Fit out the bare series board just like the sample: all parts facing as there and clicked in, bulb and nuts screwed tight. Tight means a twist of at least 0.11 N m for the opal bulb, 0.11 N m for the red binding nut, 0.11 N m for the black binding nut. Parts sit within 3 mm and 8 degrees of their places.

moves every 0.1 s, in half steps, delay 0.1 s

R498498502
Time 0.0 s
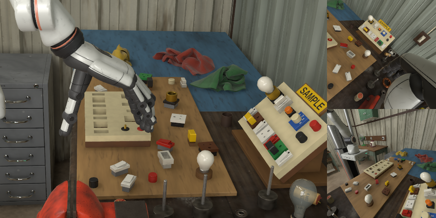C525 R478630503500600500592500539136t521485675i530648677m506649678r482650673l460647646e391532563

B497504500
B491514500
B484525500
B482528500
B486521500
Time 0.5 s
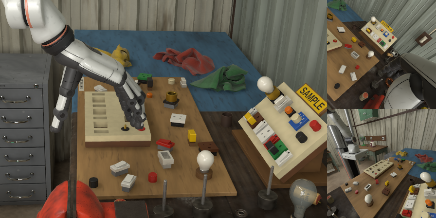C525 R471630508499600500592501539136t521485675i530648677m506649678r482650673l460647646e385532567

hold
hold
hold
hold
hold
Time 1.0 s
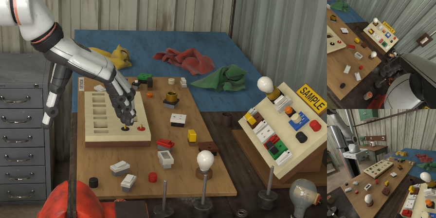C525 R468630510499600500592500539136t521485675i530648677m506649678r482650673l460647646e380532570

hold
Ri501500500r500495501
Ri502500500m501500500r500467498l501482507
Ri503500500m502500500r502420471l506440504
Rm503500500r503419436l510413471
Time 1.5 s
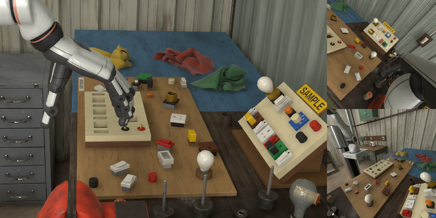C525 R467630510500600500592500539136t521485675i531648677m506649678r482624672l461634652e380532570

Rr502452429l507434437
Rr501489455l503475441
Rr501500484l500500469
Rr501501496l501500494
R506500510t500504501i501493501m500496500r501500498l501500497
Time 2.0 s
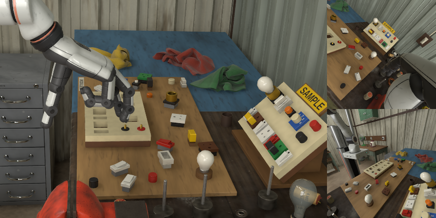C525 R467630510500600500592500539136t521484675i533648677m509649678r486557595l469555587e380532570

R526498536500502500500t500509501i501488501m500491500r500500499
R546494562t500511501i500487500m500488500
R556488574500502500500t500513500i500489500m500488500
R560482576498502500500t500512500i500488500m500488500
R562478582498504498500t500512500i500488500m500488500
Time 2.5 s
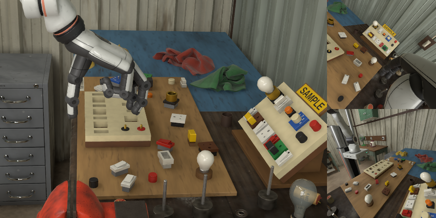C525 R478629523499600500593501537111t522500677i534631678m509634678r486557594l470555585e382530575

R562474584500504498500t500513500i500488500m500488500
R562470584t500512500i500488500m500488500
R564470584500502498500t500511500i500488500m500488500
R564470584500504498500t500510500i500488500m500488500
R564470584t500510500i500488500m500488500
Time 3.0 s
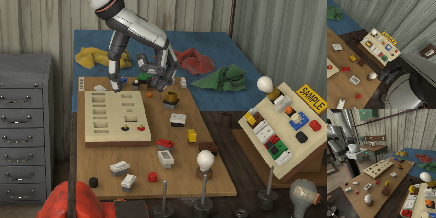C525 R496622545498600500594502535073t522518677i534610678m509614678r486557594l470555585e385528584

R564474584500504496500t500509500i500495500m500488500
R560480578t500509500i500495500m500495500
R552492566500502498500t500508500m500495500
R540502548500502498500t500504499i500495499m500497499r500500499l500500499
R518504524t500499500i500499500m500499500r500500499
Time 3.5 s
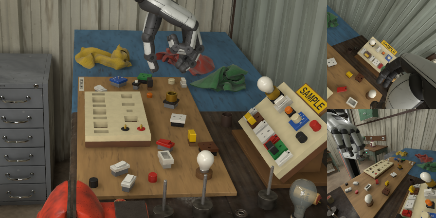C525 R512618565498600499595502532046t522532677i534600678m509601678r486557594l470555585e390529590

Rt500501500i500499500m500499500
Rt501512498i499495499m500494499r500501498l501501497
Rt500502500i500501500m500499500r500500501l501500500
R498498500
hold
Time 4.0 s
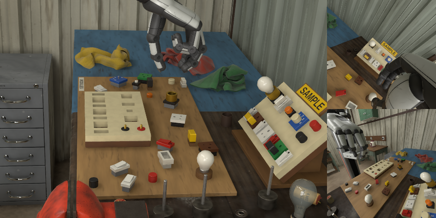C525 R514618567499600500595501532038t522538676i533597678m509597677r486557593l470555584e391529591

hold
R496496500
hold
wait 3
R498506502e500508500
R498516502e500520500
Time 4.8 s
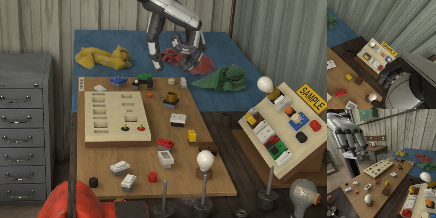C525 R513618567500600500595501532043t521534676i534599678m509599678r486557594l470555585e391529591

R498528500e500532500
R498538500e500540500
R498546500e502544498
R498550502e502542498
R498546502e502542500
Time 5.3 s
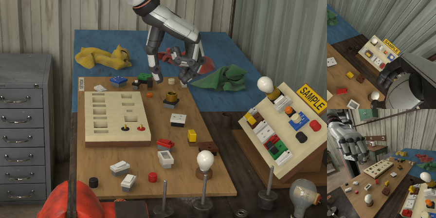C525 R513627567499600500595501532044t521534676i534599678m509599678r486557594l470555585e391538591

R498540500e500542500
R498540500e500542500
R496538500e500540500
R496538502e500540500
R498538500e500540500
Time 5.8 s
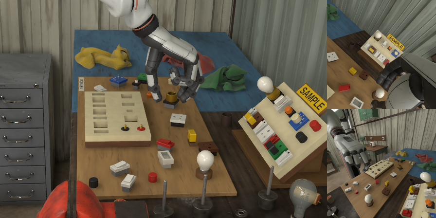C525 R513640567499600500595501532044t521534676i534599678m509599678r486557594l470555585e391549591

R498538500e500540500
R498536500e500540500
R498538502e500542500
R498540502e500542500
R498540500e500542500
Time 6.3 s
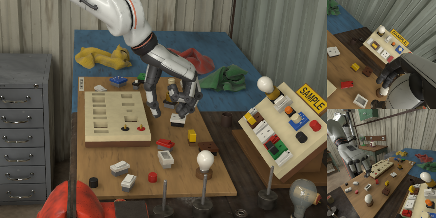C525 R513651567500600500595501532044t521534676i534599678m509599678r486557594l470555585e391561591

R498538500e500542500
R498538500e500542500
R498536502e500540500
R498532502e498540500
R498520500e498534500
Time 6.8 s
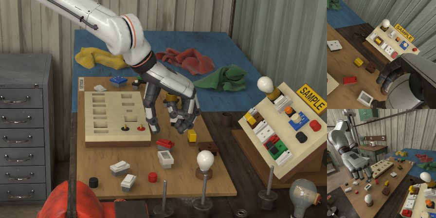C525 R513662567499600500595501532044t521534676i534599678m509599678r486557594l470555585e391572591

R498508500
hold
hold
hold
hold
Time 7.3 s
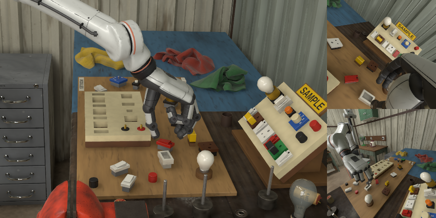C525 R513665567500600500595501532044t521534676i534599678m509599678r486557594l470555585e391576591

R498522502500502500500
R498544504
R498554504502502500500
R500550504502502498500
R500544504500502498500
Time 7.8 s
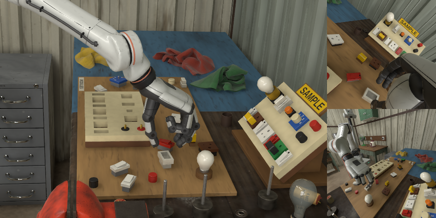C525 R513672568499600500595501530044t522534676i534599678m509599678r486557594l470555585e392577590

R498536504
R498528502
R496524500
R498514500
hold
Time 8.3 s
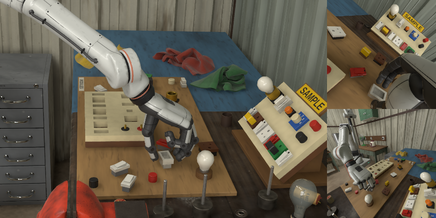C525 R514682568500600500595500530044t522534676i534599678m509599678r486557594l470555585e395579590

hold
hold
Rt500504500i500496500m500495500
hold
Ri500495500m500495500
Rt500503500i500495500m500495500
